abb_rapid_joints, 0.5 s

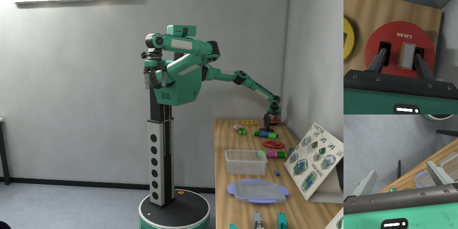R joints 114 -6 76 108 -118 -97 -107, 347 -582 514, 0 0 -100, 0 100 0, 110. L joints 72 67 -117 44 83 -60 -72, 440 882 60, -26 45 -86, 87 50 0, 62. Torso joints 762. Base. Camera 1258 -1626 692, -60 77 -23, 79 61 -2
T_ROB_R: MoveAbsJ [113.9,-5.8,76.0,108.3,-117.8,-96.9,-107.3], vmax, fine, tool0;
T_ROB_R: g_MoveTo 110.0;
T_ROB_L: MoveAbsJ [71.8,67.0,-116.7,43.5,83.4,-60.5,-71.6], vmax, fine, tool0;
T_ROB_L: g_MoveTo 61.9;
Set_torso [762.5];
Set_base [0.0,0.0,0.0];

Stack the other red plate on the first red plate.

T_ROB_R: MoveAbsJ [113.8,-5.8,76.1,108.2,-117.8,-96.9,-107.2], vmax, fine, tool0;
T_ROB_L: MoveAbsJ [86.0,76.3,-113.3,58.6,72.1,-74.2,-69.8], vmax, fine, tool0;
Set_base [0.1,0.0,0.0];
